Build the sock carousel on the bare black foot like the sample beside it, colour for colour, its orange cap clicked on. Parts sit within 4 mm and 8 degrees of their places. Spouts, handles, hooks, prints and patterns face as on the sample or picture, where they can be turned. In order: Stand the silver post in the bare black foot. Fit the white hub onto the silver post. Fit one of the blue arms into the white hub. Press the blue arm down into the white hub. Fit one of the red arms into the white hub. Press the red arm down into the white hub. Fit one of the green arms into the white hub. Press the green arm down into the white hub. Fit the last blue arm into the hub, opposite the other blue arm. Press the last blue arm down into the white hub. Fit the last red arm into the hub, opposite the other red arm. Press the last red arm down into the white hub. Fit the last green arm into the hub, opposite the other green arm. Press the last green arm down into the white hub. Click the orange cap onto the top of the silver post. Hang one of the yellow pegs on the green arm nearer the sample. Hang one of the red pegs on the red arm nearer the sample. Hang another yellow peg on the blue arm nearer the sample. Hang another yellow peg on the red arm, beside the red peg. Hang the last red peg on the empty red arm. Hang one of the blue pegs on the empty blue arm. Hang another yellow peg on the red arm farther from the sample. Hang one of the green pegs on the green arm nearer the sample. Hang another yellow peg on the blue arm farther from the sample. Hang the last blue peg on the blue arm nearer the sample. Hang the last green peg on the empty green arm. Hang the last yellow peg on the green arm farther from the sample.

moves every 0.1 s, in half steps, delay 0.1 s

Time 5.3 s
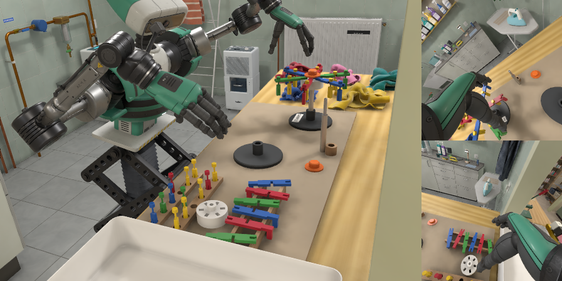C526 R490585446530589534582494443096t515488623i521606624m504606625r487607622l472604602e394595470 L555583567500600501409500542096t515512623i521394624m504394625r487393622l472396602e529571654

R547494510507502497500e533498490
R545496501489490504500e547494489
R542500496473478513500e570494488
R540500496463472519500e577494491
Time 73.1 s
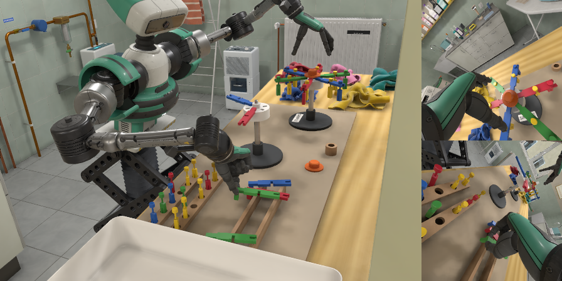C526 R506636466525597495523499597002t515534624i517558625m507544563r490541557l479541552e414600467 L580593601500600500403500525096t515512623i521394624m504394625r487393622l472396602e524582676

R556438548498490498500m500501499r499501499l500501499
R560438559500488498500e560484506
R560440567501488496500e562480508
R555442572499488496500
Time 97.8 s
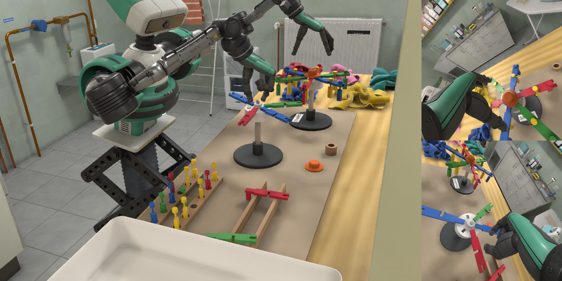C526 R523601517491600499597509521011t515528625i515566625m507543574r490541566l479539559e435579472 L580593601500600500403500525096t515512623i521394624m504394625r487393622l472396602e524582676

R491498465494536499500e478486498
R491500464494536499500e480488498
R489502463494536499500
R491504464496536499500
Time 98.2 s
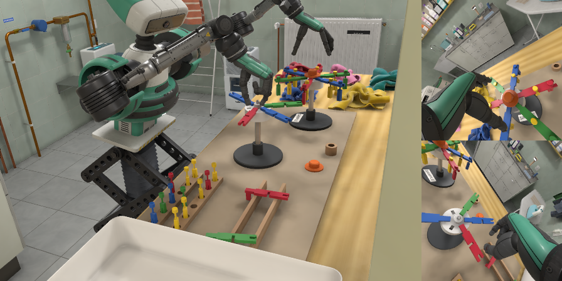C526 R521602509491600497599509493011t515528625i515566625m507543574r490541566l479539559e431577471 L580594601500600500403500525096t515512623i521394624m504394625r487393622l472396602e524582676

R491504464496536499500
R491508465494536499500
R490510467494536501500
R493512466494536501500
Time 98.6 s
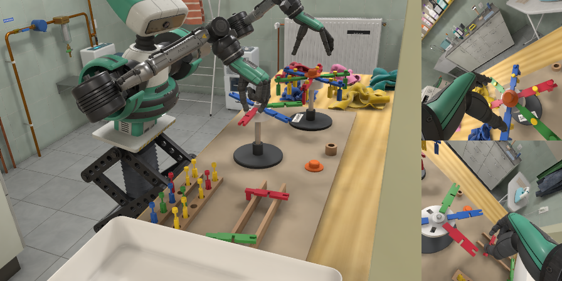C526 R519603501491599496594507466011t515528625i515566625m507543574r490541566l479539559e429577471 L580593601500600500403500525096t515512623i521394624m504394625r487393622l472396602e524582676

R493512466494536501500
R492514468494536501500
R492516468494536501500e505494503
R494518470496536501500e504492503
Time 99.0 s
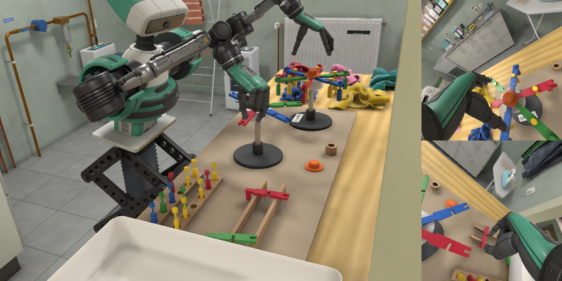C526 R518606493489599495581506441011t515528625i515566625m507543574r490541566l479539559e429577471 L580593601500600500403500525096t515512623i521394624m504394625r487393622l472396602e524582676

R494520470496536501500
R493524472495536503500
R493524472495536503500
R493526472495538503500
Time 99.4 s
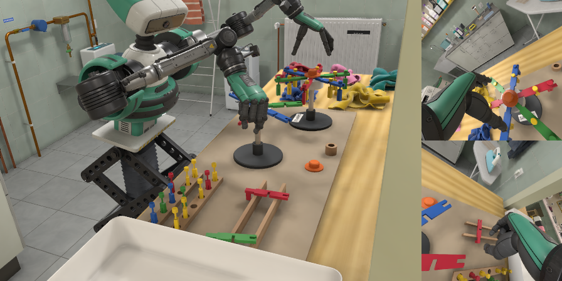C526 R516611487486599495562505422011t515528625i515566625m507543574r490541566l479539559e431576471 L580593601500600500403500525096t515512623i521394624m504394625r487393622l472396602e524582676

R495526474495536503500
R494528478495536503500
R496530479495536503500
R498530479497536504500e521502506
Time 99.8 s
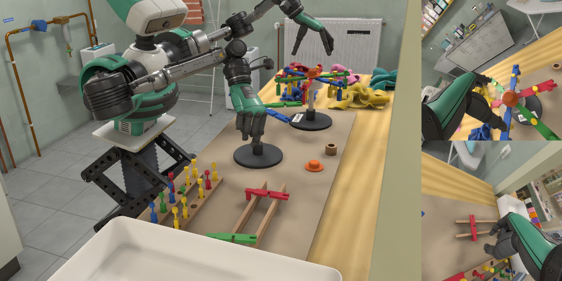C526 R515617482483598496538503407011t515528625i515566625m507543574r490541566l479539559e436578472 L580593601500600500403500525096t515512623i521394624m504394625r487393622l472396602e524582676

R497532483497536504500e524492511
R497534485497536504500e524486513
R497534485497536504500e524488513
R496534487497536504500e524490513
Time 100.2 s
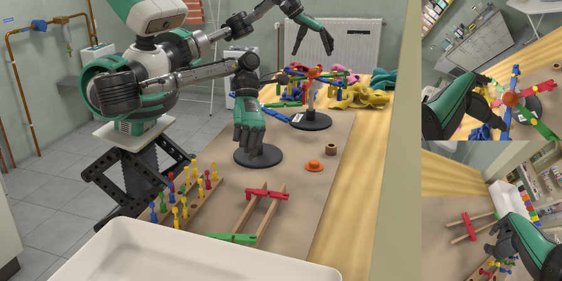C526 R514625478480598500511502401011t515528625i515566625m507543574r490541566l479539559e441576474 L580593601500600500403500525096t515512623i521394624m504394625r487393622l472396602e524582676

R498534489497536504500e529490516
R500534492499536504500e531488518
R500536492499536504500e533492519
R499536494499536504500e535496519
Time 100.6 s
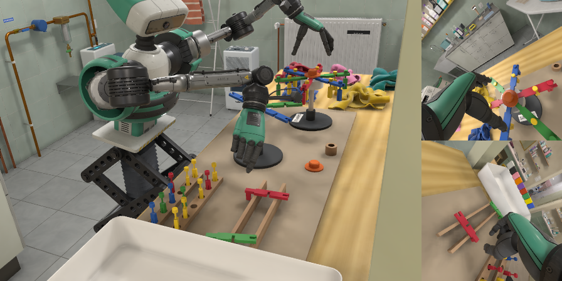C526 R514633476477597504483500401011t515528625i515566625m507543574r490541566l479539559e447574478 L580593601500600500403500525096t515512623i521394624m504394625r487393622l472396602e524582676

R499536496499536504500
R501536496499534504500
R500534498499524504500
R500528498500514502500
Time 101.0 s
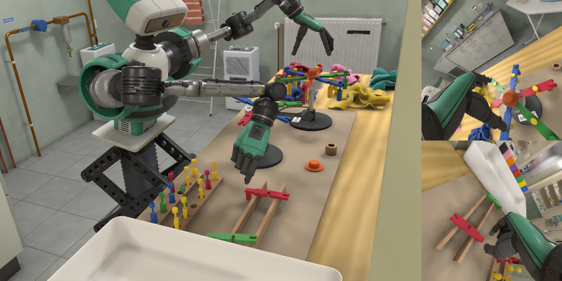C526 R514641476476597509460499408011t515528625i515566625m507543574r490541566l479539559e453577481 L580594601500600500403500525096t515512623i521394624m504394625r487393622l472396602e523582676

R500514500
R498504500
hold
hold
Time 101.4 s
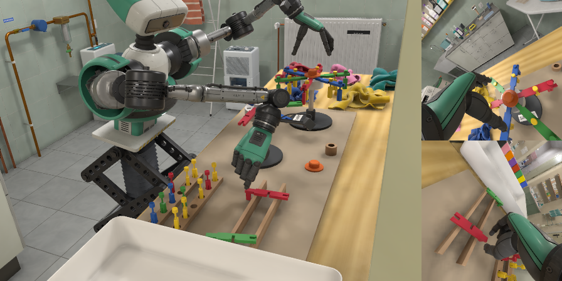C526 R514643476476597510458499409011t515528625i515566625m507543574r490541566l479539559e454578481 L580593601500600500403500525096t515512623i521394624m504394625r487393622l472396602e523582676

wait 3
R498510498502496500500
R497520495502492498500
R497524495
R498520500500498500500
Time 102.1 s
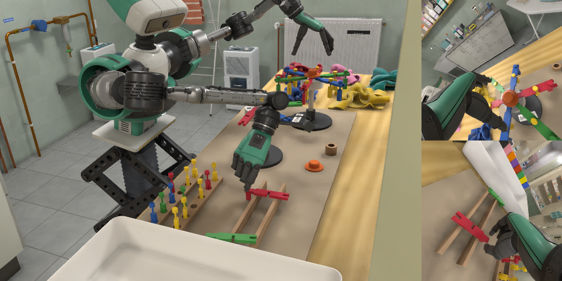C526 R514645475476597510461500408011t515528625i515566625m507543574r490541566l479539559e453579480 L580593601500600500403500525096t515512623i521394624m504394625r487393622l472396602e524582676

hold
R500502500
hold
hold
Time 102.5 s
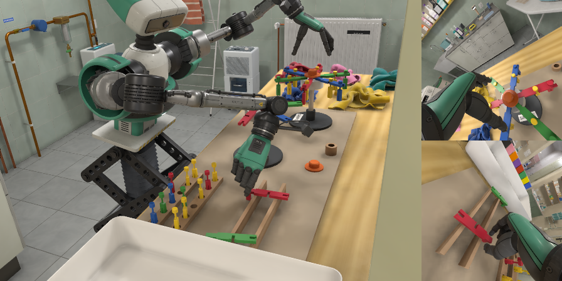C526 R513648475476597510462500408011t515528625i515566625m507543574r490541566l479539559e453580480 L580593601500600500403500525096t515512623i521394624m504394625r487393622l472396602e524582676

Rt500504500i500497500
Rt500506500i501495500
Rt500506500i501495500
Rt500506500i501495500
Rt500506500i500495500
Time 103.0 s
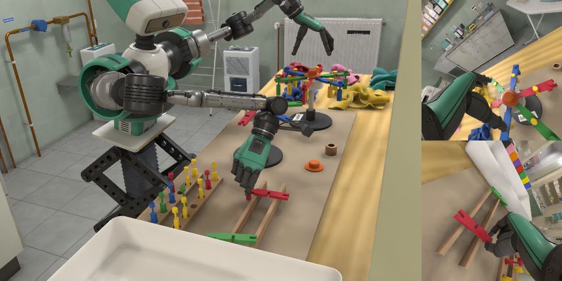C526 R513648475476597510462500408003t515534625i516561626m506543574r490541566l479539559e453580480 L580593601500600500403500525096t515512623i521394624m504394625r487393622l472396602e524582676

Rt500503499i500498499
Rt501506498i501494498m500500499r500500499l500500499
Rt501510496i502490496m500500497r500500497l500500497
Rt501512496i502488496
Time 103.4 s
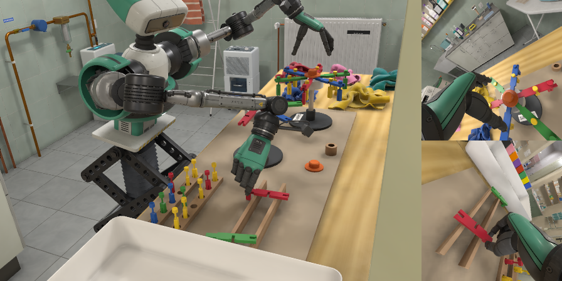C526 R513648475476597510462500408001t515535625i516560625m507543573r490541565l479539558e453580480 L580593601500600500403500525096t515512623i521394624m504394625r487393622l472396602e524582676

Rt501512496m500500497r500500497l501501497
Rm500500497r500500497
Rm500500497l501501498
Rm500500497r500500497l500500498
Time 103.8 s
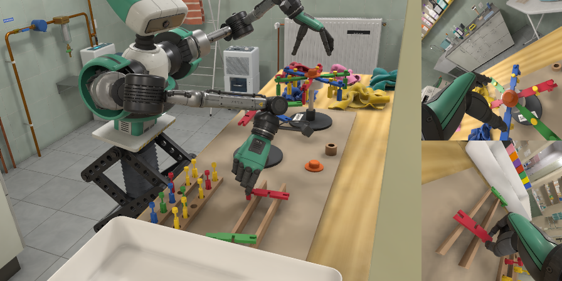C526 R513648475476597510462500408001t515536624i516559625m507544568r490541561l479540555e453580480 L580593601500600500403500525096t515512623i521394624m504394625r487393622l472396602e524582676

R500496502
R500482502m500500497r500501497l500500498
R500464500500498500500e495478503
R498446502500492500500m500500497r500501498l500501498
R499430506500482498500
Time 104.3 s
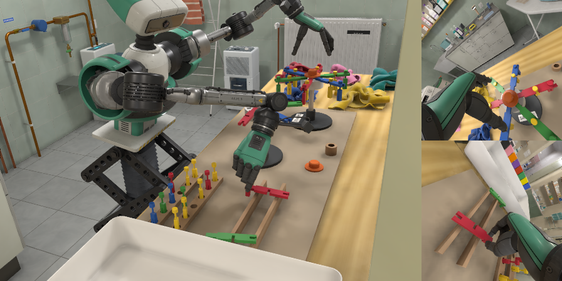C526 R513642475476597509463500407001t515536624i516559625m507544565r490541558l479540552e452576480 L580594601500600500403500525096t515512623i521394624m504394625r487393622l472396602e524582676

R502422511500472498500m500501498r500501498l500501499e477454503
R503420517500466498500e476444509
R505420527500464498500e474450509
R505424536500464498500
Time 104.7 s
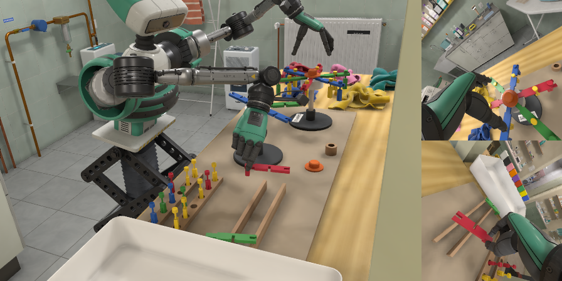C526 R514626478476597504484500401001t515536624i516559625m507545563r490542556l478542551e446566481 L580594601500600500403500525096t515512623i521394624m504394625r487393622l472396602e524582676

R508428542500462498500e484464511
R510432549500462498500e486456520
R513436558502462498500e489458522
R514442562502464498500e494468519
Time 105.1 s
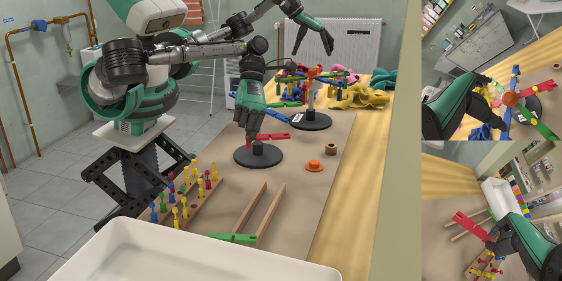C526 R516610487477597498512501401001t515536624i516559625m507545563r490542556l478542551e443557485 L580593600500600500403500525096t515512623i521394624m504394625r487393622l472396602e524582676

R514450564502464498500e499476516
R515454568502464498500e501480516
R516460573502462498500e505482517
R518466575502462498500e507484518
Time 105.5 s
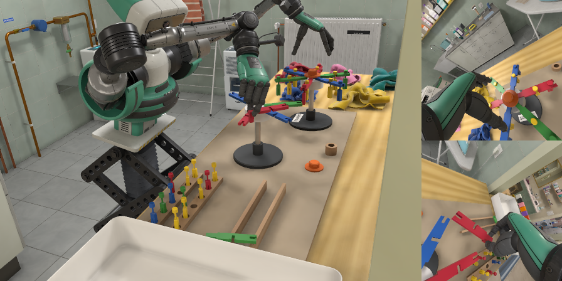C526 R519600501479598493539502408001t515536624i516559625m507545563r490542556l478542551e444553489 L580594601500600500403500525096t515512623i521394624m504394625r487393622l472396602e524582676

R517470577502464498500e509484518
R517478579502464498500e513488519
R517484579502462498500e514490519
R519492579502462498500
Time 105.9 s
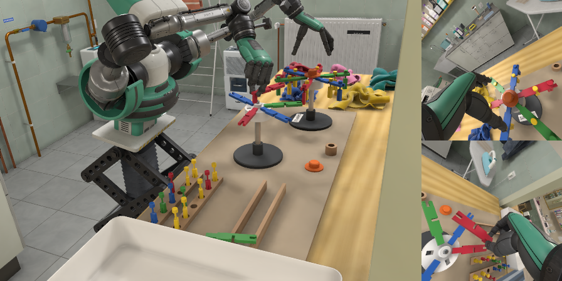C526 R523594518482598489563503422001t515536624i516559625m507545563r490542556l478542551e447550493 L580593601500600500403500525096t515512623i521394624m504394625r487393622l472396602e524582676

R518500581504464499500
R517514577504464499500
R515532566502464498500
R510546549502468498500
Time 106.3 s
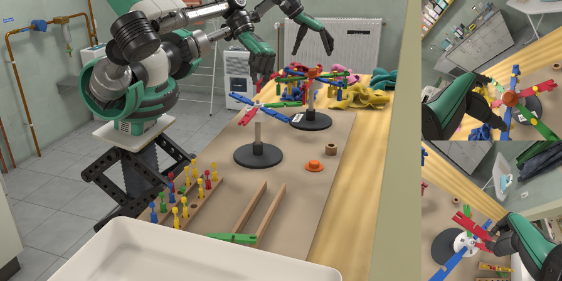C526 R528596535486598487582504443001t515536624i516559625m507545563r490542556l478542551e452551496 L580593601500600500403500525096t515512623i521394624m504394625r487393622l472396602e524582676

R505542527502478498500
R502534509502488498500
R500520500
hold
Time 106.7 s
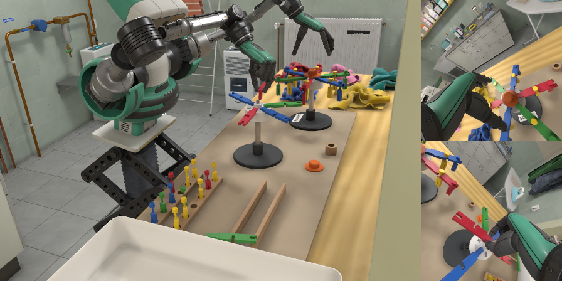C526 R529604540489598486590504456001t515536624i516559625m507545563r490542556l478542551e453554494 L580593601500600500403500525096t515512623i521394624m504394625r487393622l472396602e524582676

hold
hold
hold
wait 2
R498502500503504496500
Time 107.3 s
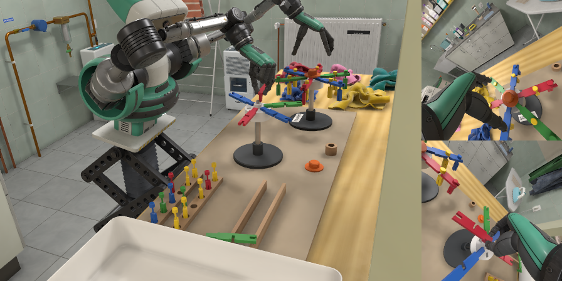C526 R529605540489598486589504455001t515536624i516559625m507545563r490542556l478542551e453554494 L580593601500600500403500525096t515512623i521394624m504394625r487393622l472396602e524582676

R498506500506506493500
R498508500505504495500
R498508500
R500508500
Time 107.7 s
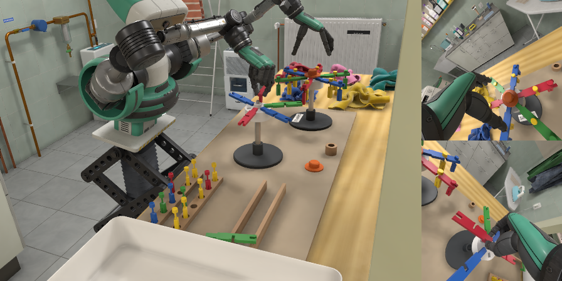C526 R529606540492599489588502453001t515536624i516559625m507545563r490542556l478542551e453555493 L580593601500600500403500525096t515512623i521394624m504394625r487393622l472396602e524582676

R500506500
R500506502
R500506502
Rt502511496r499501500
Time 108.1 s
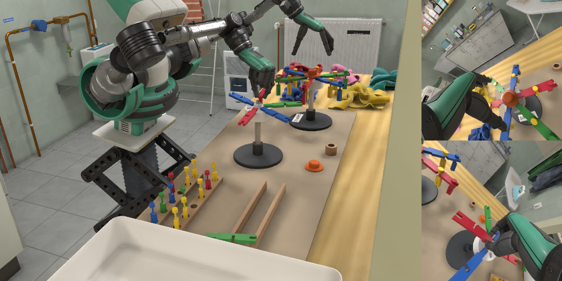C526 R529608540492599489588502453001t515536624i516559625m507545563r490542556l478542551e453555493 L580593601500600500403500525096t515512623i521394624m504394625r487393622l472396602e524582676

hold
hold
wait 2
R501504504493500503500t502516495i502484494
R502506509485500505500t503517495i503483494
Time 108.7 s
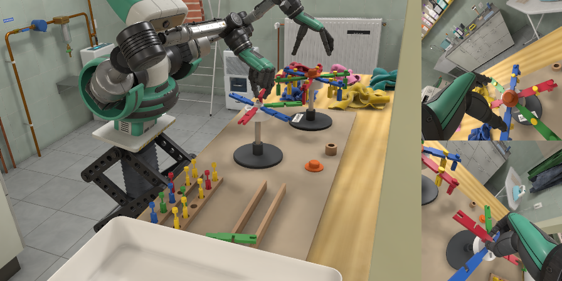C526 R529608540492599489588502453001t515536624i516559625m507545563r490543556l478542551e454555494 L580593601500600500403500525096t515512623i521394624m504394625r487393622l472396602e524582676

R504504513481500504500i503483494
R504504513483500505500t503517494
R501508506489500504500
R500510500
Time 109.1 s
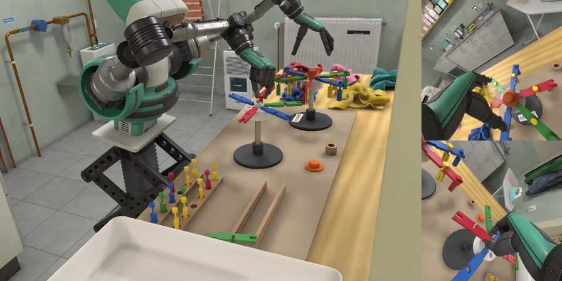C526 R529609543488597477588499453001t515536624i516559625m507545563r490543556l478542551e458553500 L580593601500600500403500525096t515512623i521394624m504394625r487393622l472396602e524582676

R498512498
R498514498
R498516498
R498516498
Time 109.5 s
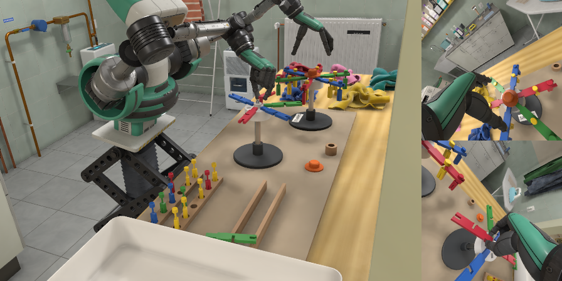C526 R529610543488596476588499453000t515537624i516559625m507545563r490543556l478542551e458553500 L580593601500600500403500525096t515512623i521394624m504394625r487393622l472396602e524582676

hold
hold
hold
hold
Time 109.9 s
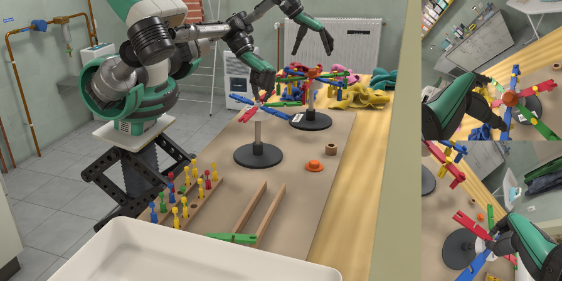C526 R529611542488596476588499453000t515537624i516559625m507545563r490543556l478542551e459554499 L580593601500600500403500525096t515512623i521394624m504394625r487393622l472396602e524582676

hold
R500500500t501508497i501491497
R500496500t500501500i500499500
Rt500499500i500501500
R500494500t500499500i500502500
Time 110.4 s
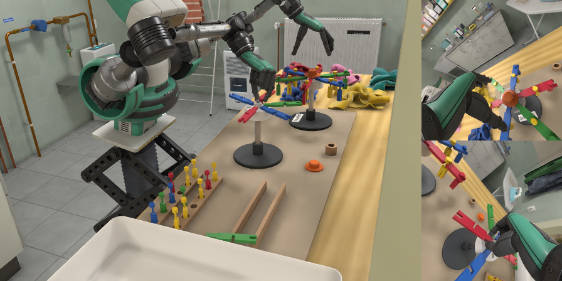C526 R529611542488596476588499453003t515535625i516561626m507545563r490543556l478542551e459554500 L580594601500600500403500525096t515512623i521394624m504394625r487393622l472396602e524582676

R500484500t500499500i500502500
R498472502t501498500i500502500
R495474503503500505500t500494500i499504500m500500503r500498503l500499503
R491482506506500511500i499503500m500500505r500497504
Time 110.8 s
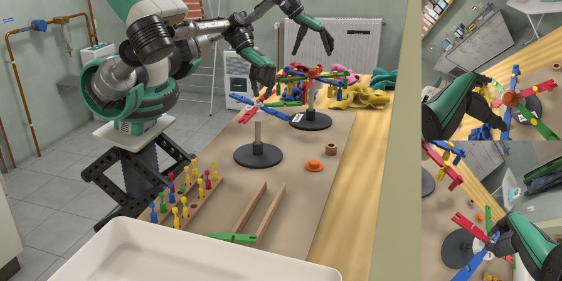C526 R529607543487596477588501453007t515532625i516564626m507545564r490542557l478541552e458553500 L580593601500600500403500525096t515512623i521394624m504394625r487393622l472396602e524582676

R488492510507500514500m500497506r500498506l501498506
R485498511505500513500m499499506r500499505
R490500508504500509500m499501504r500500504l500500503
Rm500501504l500500502e499496504
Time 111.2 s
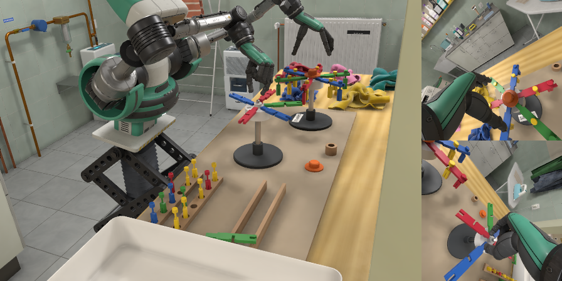C526 R526605545478596481588511453011t515528624i515566626m506543571r490540564l478539557e459553500 L580593601500600500403500525096t515512623i521394624m504394625r487393622l472396602e524582676

Rr500500502
Rm500500502
Rl501500501
Rm500500501
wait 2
R498506498500500498500
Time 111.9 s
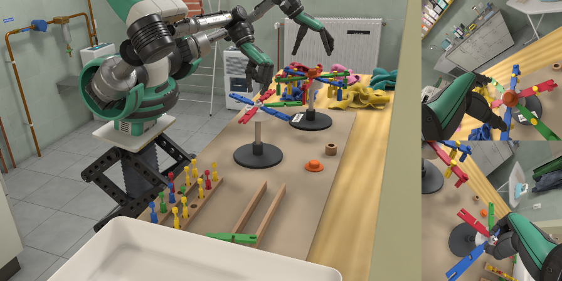C526 R526605545478596481588511453011t515528624i515566626m507543574r490540566l479539559e458552501 L580593601500600500403500525096t515512623i521394624m504394625r487393622l472396602e524582676

R497512495
R499512496
R500510498
R498510500
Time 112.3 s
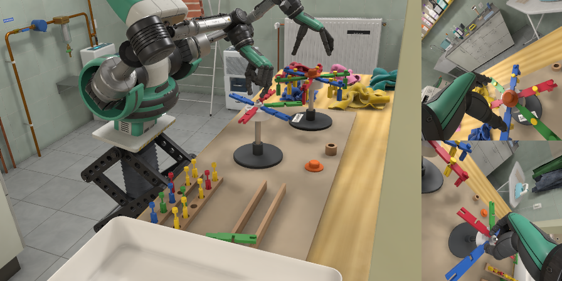C526 R526608544479596481588510453010t515528624i515565626m507543574r490540566l479539559e458553499 L580593601500600500403500525096t515512623i521394624m504394625r487393622l472396602e524582676

R494514501
R494520499
R496524499
R498524500500500502500
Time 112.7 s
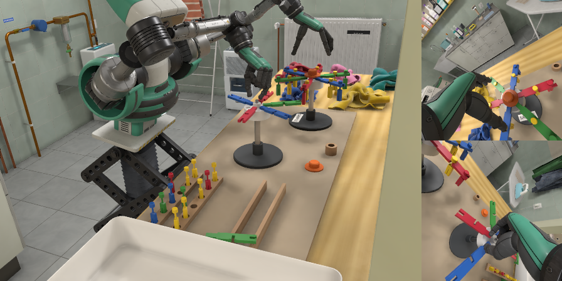C526 R525610545480596481588510453010t515528624i515564625m507543574r490540566l479539559e458554499 L580593601500600500403500525096t515512623i521394624m504394625r487393622l472396602e524582676

R500522502i500503500
hold
R498518502i499505501
hold
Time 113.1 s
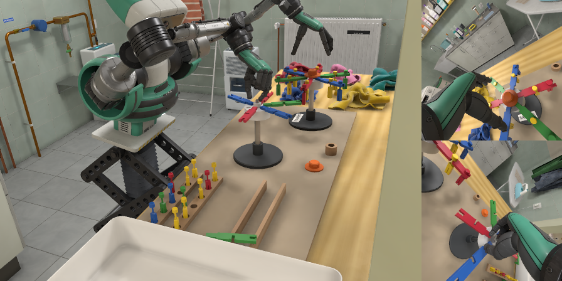C526 R525611545481596480588508453010t515528625i515563625m507543574r490540566l479539559e459554499 L580593601500600500403500525096t515512623i521394624m504394625r487393622l472396602e524582676

Ri499505502
R498518502
Ri499506502
hold
Ri499506502
R498516502i499507502
R495502503
R493486505
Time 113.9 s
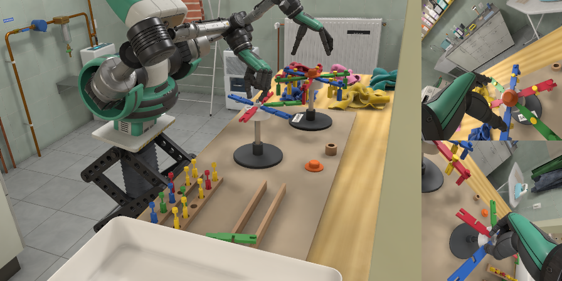C526 R525610545480596480588509453012t515528625i515567626m507543574r490540566l479539559e459554499 L580593601500600500403500525096t515512623i521394624m504394625r487393622l472396602e524582676

R494470501502502502500e493486507
R495458495500506500500i500498499e489482506
R490452480500512500500i501496499e484484499
R486452458500518500500i501496499e474486489
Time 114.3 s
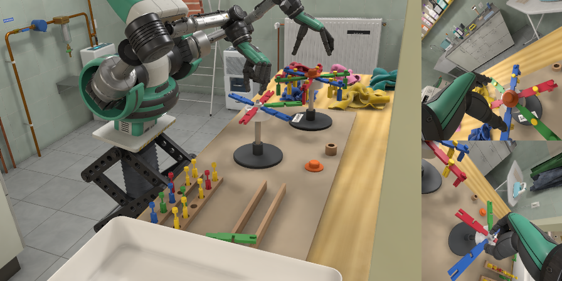C526 R523602544478596482586510449012t515528624i515568626m507544574r490540566l479539559e456551500 L580593601500600500403500525096t515512623i521394624m504394625r487393622l472396602e524582676

R479466431500524500500
R474482409498526500500
R469498400498528498500
R467508400498528498500e452514456
